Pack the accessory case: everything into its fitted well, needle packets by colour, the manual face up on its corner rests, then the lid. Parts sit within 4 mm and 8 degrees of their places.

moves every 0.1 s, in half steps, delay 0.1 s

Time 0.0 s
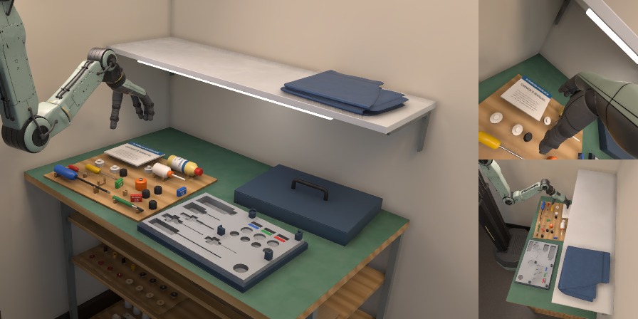C524 R413657671500600500557500582115t519487648i527625649m505626650r484626645e365634572

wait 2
Ri501500500m501500500r500488501
Ri502500500m502500500r500451492
Ri503500500m502500500r502431465
Rm502500500r503443438
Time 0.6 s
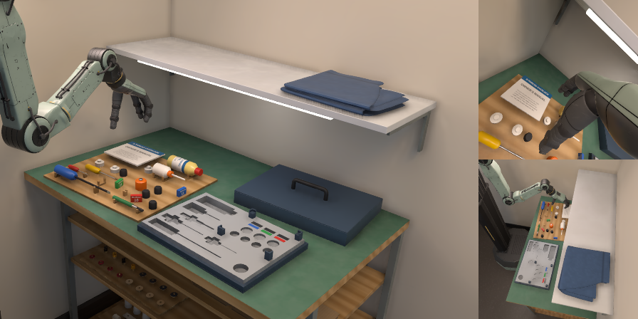C524 R413657671500600500557500583115t519487648i529625649m507626650r483589642e365634572

Rr504475447
hold
Rr500500492
hold
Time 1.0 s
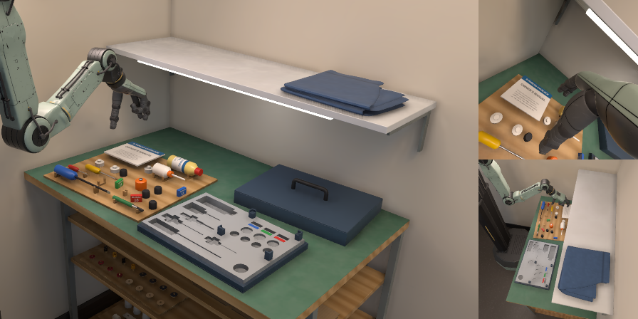C524 R413657671500600500557500582115t519487647i530625649m508626650r487548581e365634572

B500500498
B501500492
B501500484
B501500477
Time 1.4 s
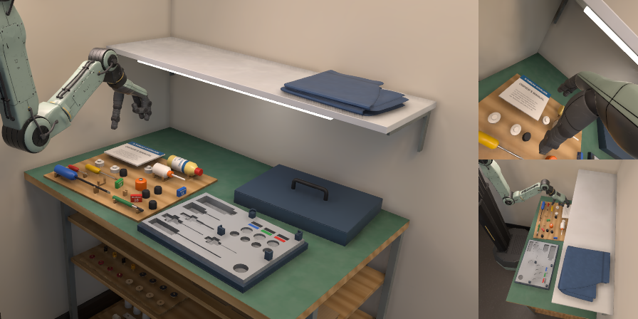C524 R416657669500600500558500581115t519487647i530625649m508626650r487548580e366634572

R503500500 B502500470
B503500462
B503500456
B503500451
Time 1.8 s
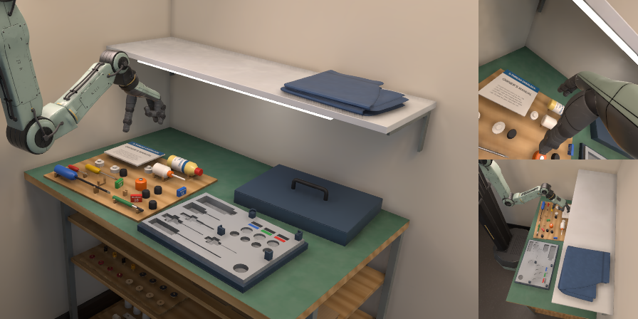C524 R428657663500600500566500575115t519487647i530625649m508626650r487548580e369634571

R501500498 B504500446
B504500442
B504500438
B505500435
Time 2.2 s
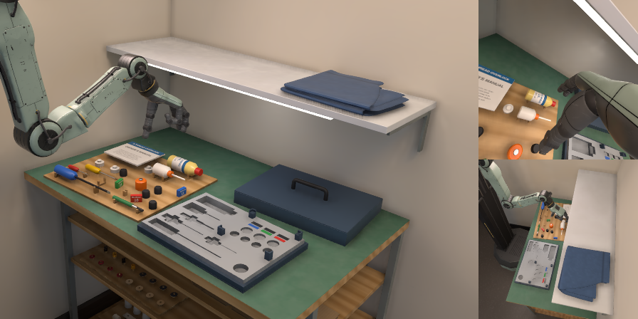C524 R449657649500600500578500563115t519487647i530625649m508626650r487548580e374634569

B505500434
B505500434
B504500434
B504500435
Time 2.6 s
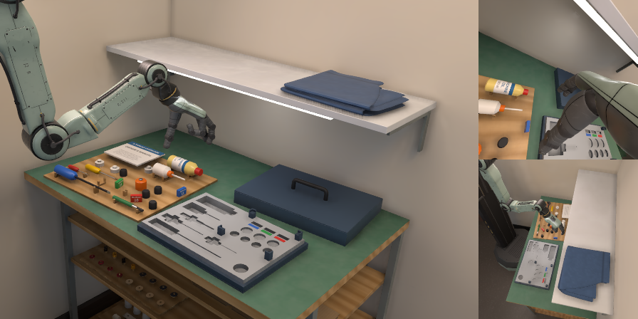C524 R472657625500600500590500544115t519487647i530625649m508626650r487548580e382634563

B504500436
B505500439
B504500443
B504500448
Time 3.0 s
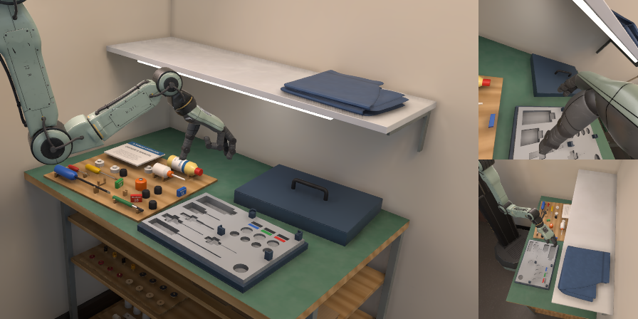C524 R485657604500600500596500528115t519487647i530625649m508626650r487548580e385634559

B504500453
B503500459
B502500465
B502500472
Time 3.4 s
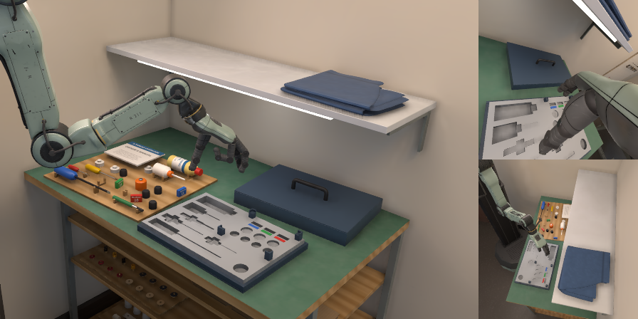C524 R494657584500600500599500513115t519487647i530625649m508626650r487548580e389634553

B502500479
R498500502 B501500487
hold
hold
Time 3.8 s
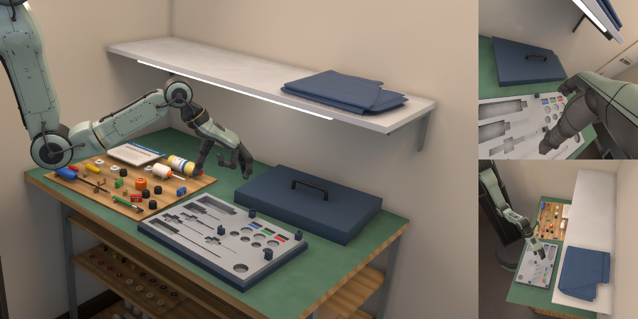C524 R496657578500600500600500509115t519487647i530625649m508626650r487548580e389634552

hold
R500500502
hold
hold
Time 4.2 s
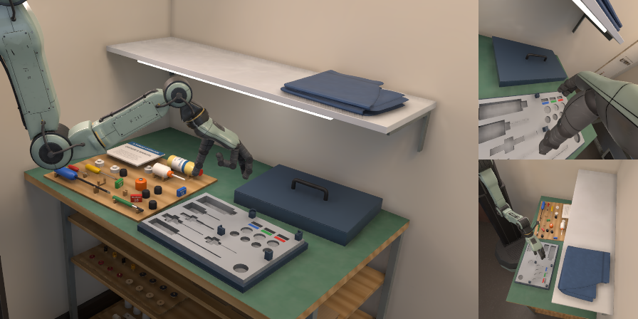C524 R496657578500600500600500509115t519487647i530625649m508626650r487548580e389634552

hold
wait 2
Re502506501
R500498500e506512501
Re509516502
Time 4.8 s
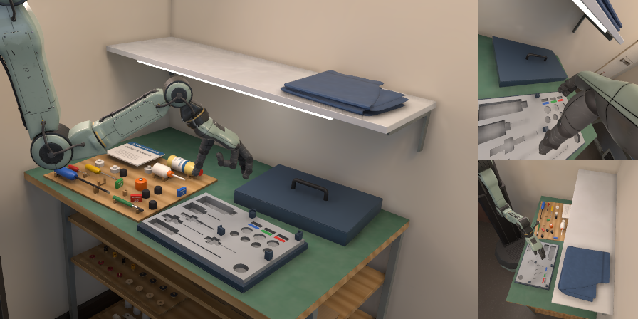C524 R495657578500600500600500509115t519487647i530625649m508626650r487548580e390635552

Re511518502
Re511522504
Re515526503
Re517530504
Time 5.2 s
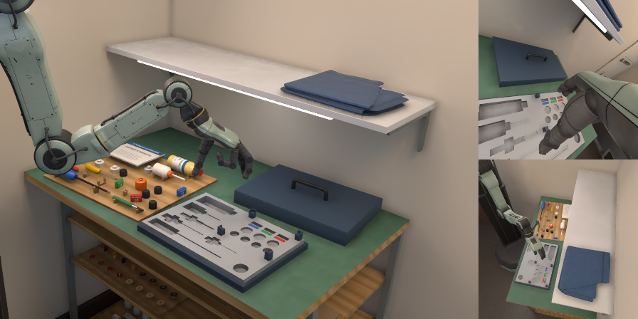C524 R495657578500600500600500509115t519487647i530625649m508626650r487548580e392640553

Re520532506
Re522534505
Re524534507
Re526534506
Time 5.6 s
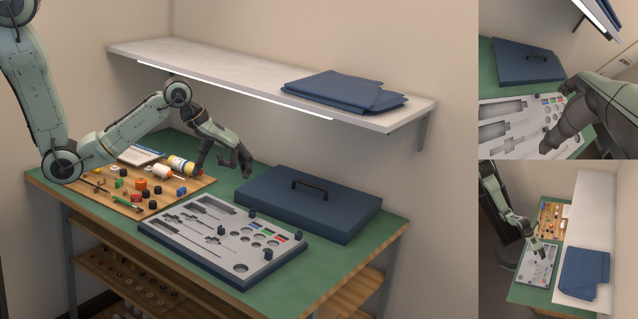C524 R495656578500600500600500509115t519487647i530625649m508626650r487548580e397647554

Re526534506
Re529532508
Re529532508
Re530532507
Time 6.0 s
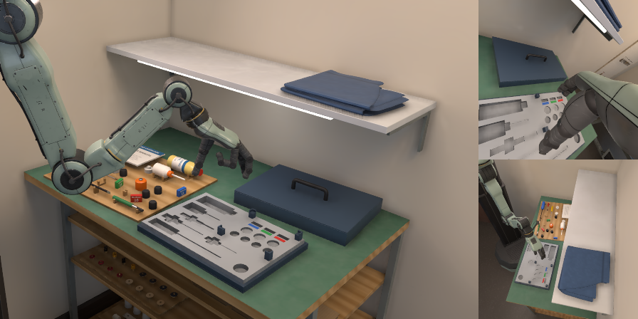C524 R495656578500600500600500509115t519487647i530625649m508626650r487548580e401653555

Re530532507
Re532530507
Re532530507
Re533528509
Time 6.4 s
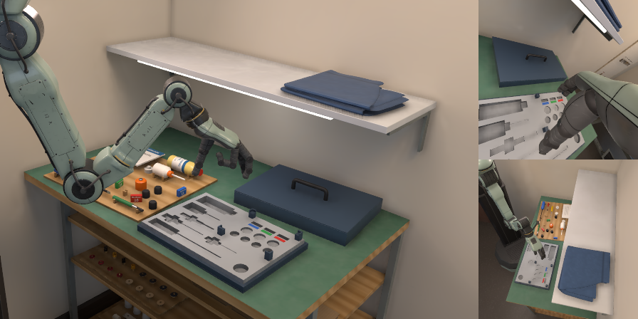C524 R495656578500600500600500509115t519487647i530625649m508626650r487548580e407660556

Re530526507
Re528522506
Re522518505
R500502500e517514504
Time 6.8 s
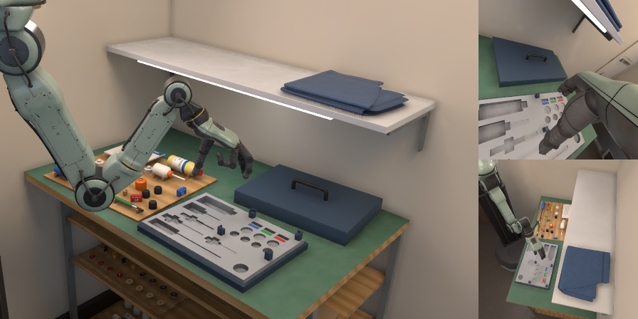C524 R496656578500600500600500509115t519487647i530625649m508626650r487548580e415667558

Re513512503
hold
Re507504503
hold
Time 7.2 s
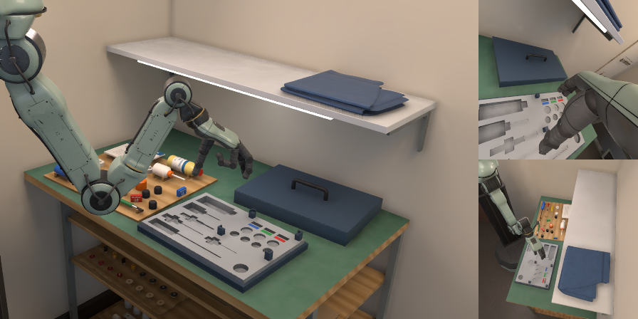C524 R496657578500600500600500509115t519487647i530625649m508626650r487548580e417668559

hold
hold
hold
E507499
E528496
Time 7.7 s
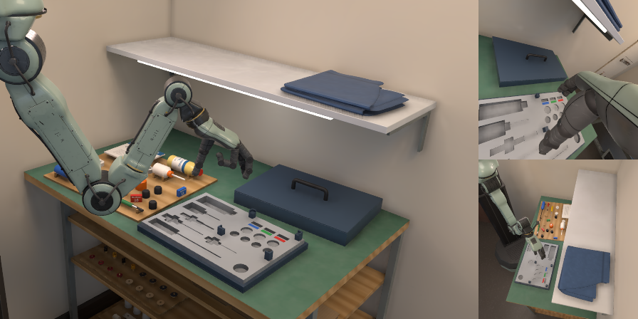C524 R496657578500600500600500509115t519487647i530625649m508626650r487548580e417669559

E561491
E594487
E617483
E625482
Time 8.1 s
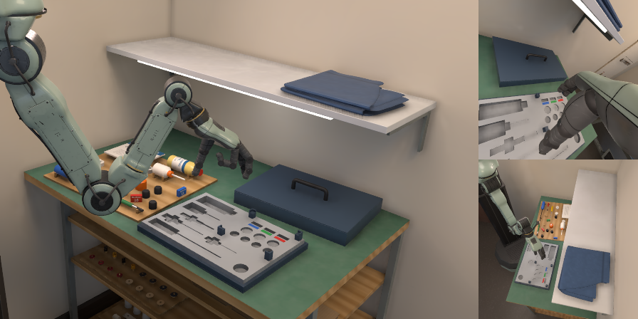C524 R496657578500600500600500509115t519487647i530625649m508626650r487548580e417669559

E617483
E592487
E556492
hold
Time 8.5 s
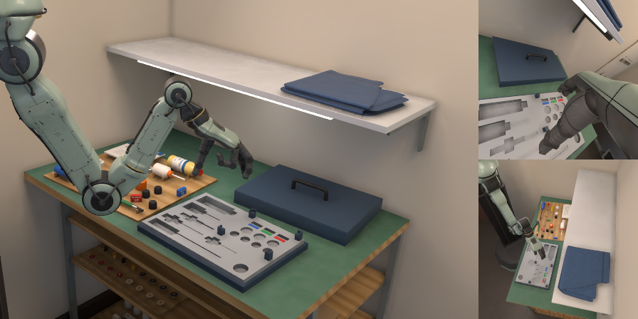C524 R496657578500600500600500509115t519487647i530625649m508626650r487548580e417669559

hold
hold
hold
hold
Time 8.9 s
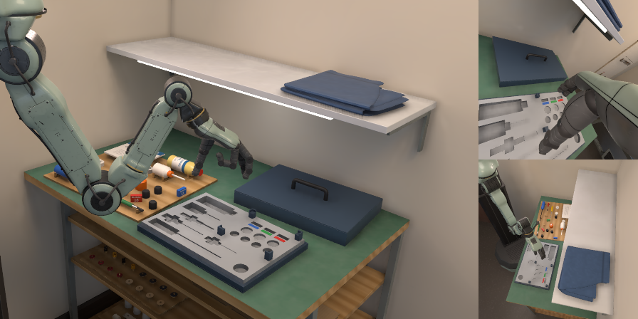C524 R496657578500600500600500509115t519487647i530625649m508626650r487548580e417669559

hold
R487506506500492500500t500502501i500496501m500498500
R472514513500484500500t500505501i500492501m500495500
R461520520500478500500t500508501i500490500m500492500
R456524523500474500500t500510501i500490500m500490500
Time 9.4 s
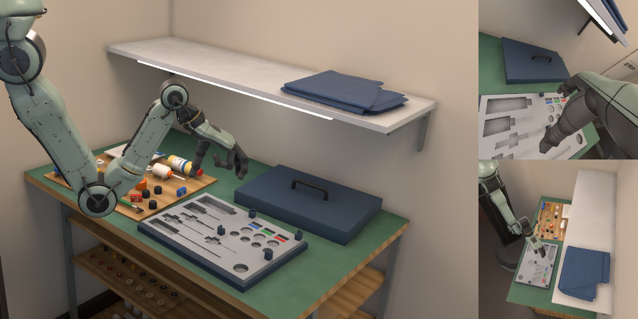C524 R492659580500600500599500517111t520490648i530618650m508622650r487548580e414670558

R453526524500472500500t500509501i500491500m500490500
R453526524502472501500t500506500i500490500m500489500
R453524524502472501500t500504498i500490500m500489500
R453524524500472500500t500503498i500490500m500489500
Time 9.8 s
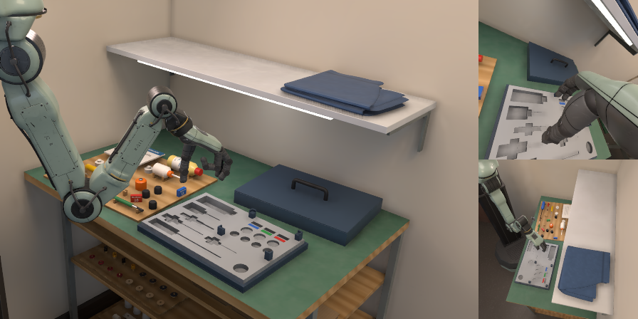C524 R480665586500600500592500540084t520502649i530603650m508606650r487548580e402675556

R453524524500472500500t500506500i500490500m500490500
R453526524502472501500t500509500i500489500m500490500
R453526524502472501500t500511500i500489500m500490500
R451526523501472503500t500511500i500494500m500489500
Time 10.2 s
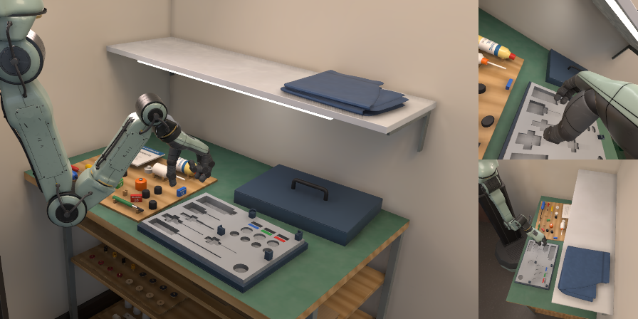C524 R469670592501600500581500559061t520511649i530589650m508593650r487548580e392677554

R451526523501472503500t500511500i500495500m500495500
R453524524500472500500t500511500i500496500m500495500
R453524524500472500500t500511500m500496500
R453526524502472501500t500505499i500496499m500495499r500500499
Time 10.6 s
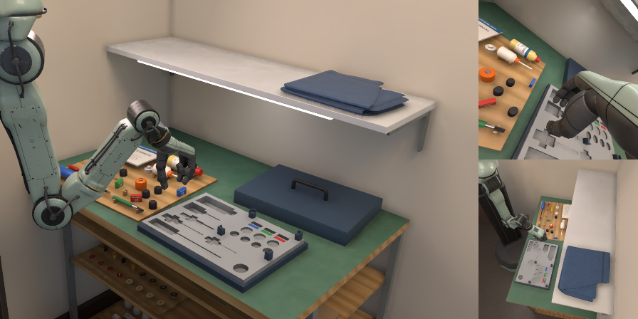C524 R460675596500600499568500573042t520523649i530584650m508586650r487548580e386678552

R453526524502472501500t500499500i500499500m500499500r499500500
R453526524502474501500t500501500r499500500
R454532522502474501500t500505500i500499500m500498500r500500499
R460540521500474500500t501515497i500494498m500493498r501500497
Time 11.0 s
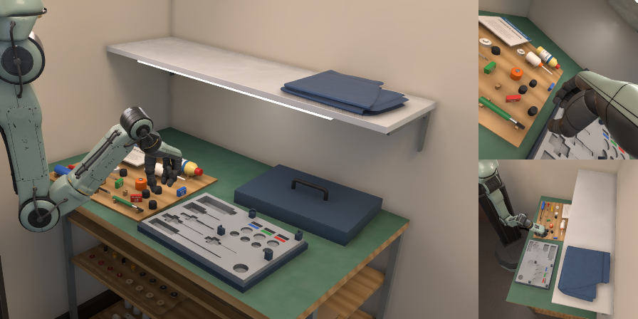C524 R449681602500600500551500586037t520527649i530582650m508583650r486548580e378679549

R474544514500484500500t500501500i500501500m500501500r501500500
R487540506502494501500m500503501
R496524502502498501500r500500502
R500508500
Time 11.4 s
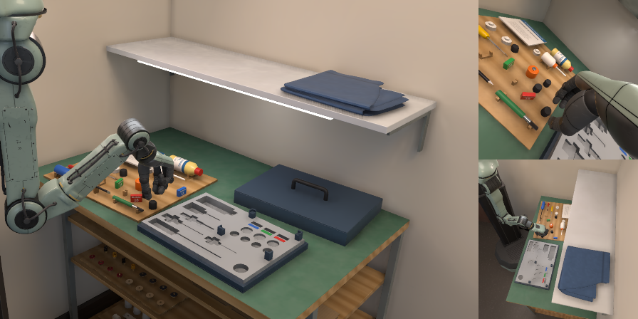C524 R444690604500600500542500591033t520530648i530583650m508583650r487548579e370679546

hold
hold
R498514511
R496526521
R496532517
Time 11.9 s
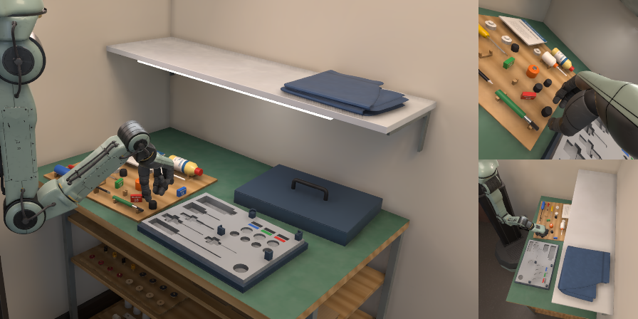C524 R444692605500600500542500591035t520529649i530583650m508583650r487548580e369679546

R497530508
R499520502
hold
hold
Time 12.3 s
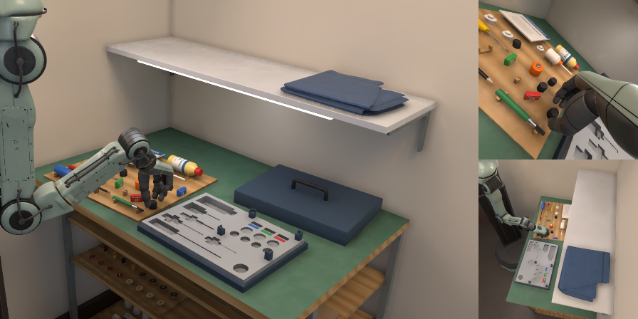C524 R444698608500600500542500591035t520529649i530583650m508583650r487548580e366678544

hold
R500504500t500503500i500497500m500496500
R500508500t500507500i500493500m500493500
R500506500t500510500i500490500m500490500
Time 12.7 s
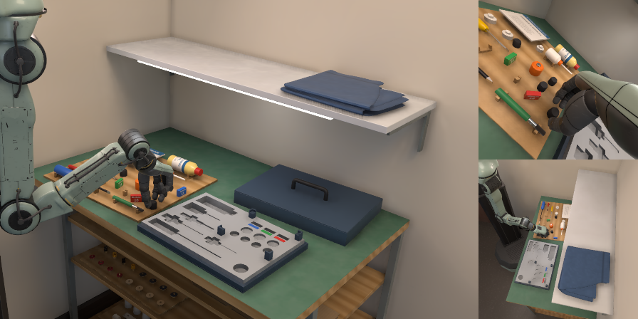C524 R444698608500600500542500591028t520532649i530580650m508579650r487548580e366678544

Rt500510500i500495500m500494500
Rt500503500i500495500m500494500
Rt500501499i500498499m500499499
Rt500505498i500496499m500497498r500500497
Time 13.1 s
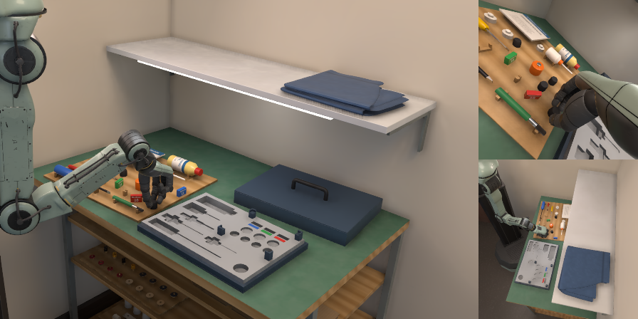C524 R444699608500600500542500591018t520537649i531575651m508574651r487548580e366678544

Rt501510497i499496498m500496497r500500496
R500498500
R500492500t501510498i499495499m500495499r500500497
R501476498m500496499r500500497
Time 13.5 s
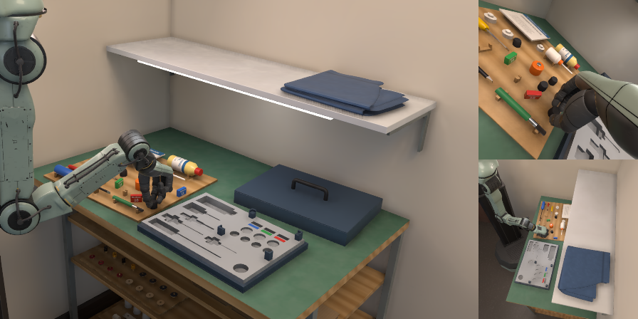C524 R444698608500600500542500591017t520537648i530574650m508573649r487548576e366678544

R505456496r500500497
R522436488501502503500t501509497i499494498r500500497
R543428475501504503500r500501497
R565446459502508504500
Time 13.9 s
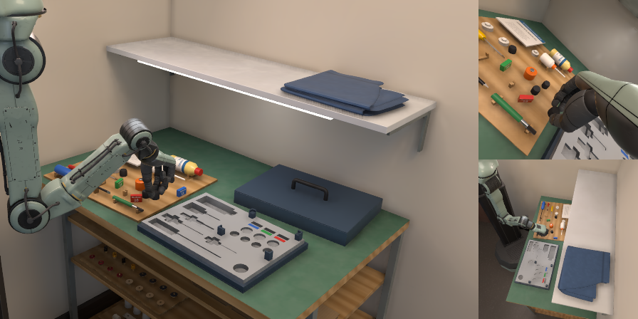C524 R447687606499600501543499590016t520538648i530574650m508573650r487548572e372679547

R582470449501510506500r500501497
R590488444501510506500
R591496443501510506500
R591500443502512504500r499502499
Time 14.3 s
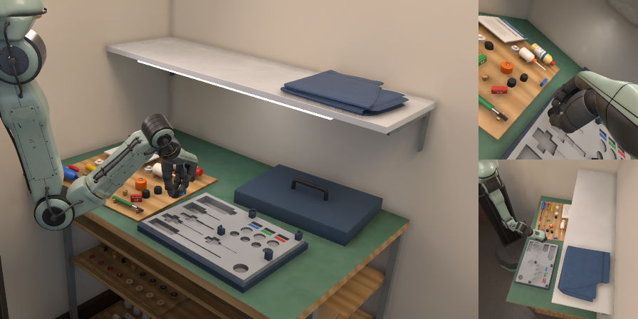C524 R467682593495600503550500587016t520538648i530574650m508573650r487550568e392677551

R591500443502512504500
R591500443502512504500
R591500443501512503500
R591500443501512503500
